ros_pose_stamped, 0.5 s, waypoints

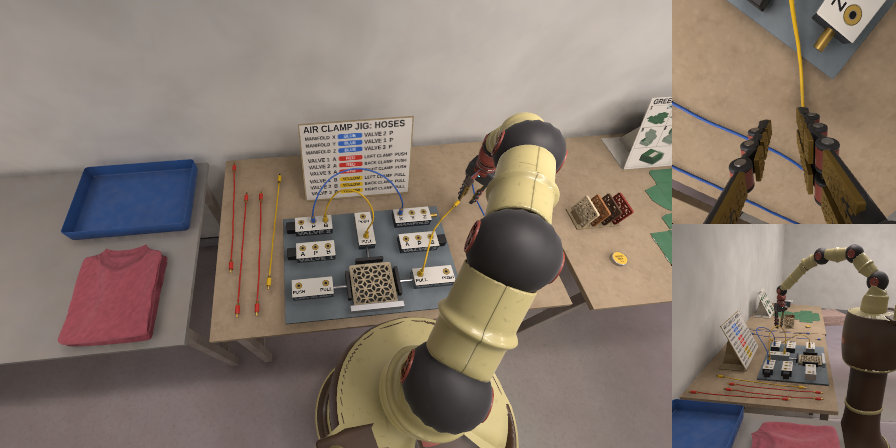R 568 -494 138, 3 -6 -100, 90 44 0, 28. Base. Camera 44 166 1108, 49 -14 -86, -29 -96 0
pose: {position: {x: 0.5680, y: -0.4945, z: 0.1381}, orientation: {x: 0.528, y: 0.849, z: -0.017, w: 0.027}}
gripper: {position: 0.0279}
base: {forward: 0.0000, left: 0.0000, turn_left: 0.000}

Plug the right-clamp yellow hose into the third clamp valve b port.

pose: {position: {x: 0.6143, y: -0.5130, z: 0.0924}, orientation: {x: 0.482, y: 0.873, z: -0.035, w: 0.060}}
